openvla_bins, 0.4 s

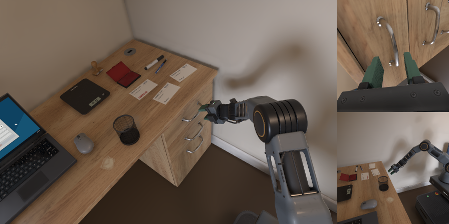R 173 2 1024, -55 2 83, 55 76 35, 42. Camera 887, -13 -64 -76

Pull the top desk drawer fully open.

111 133 154 128 128 128 81
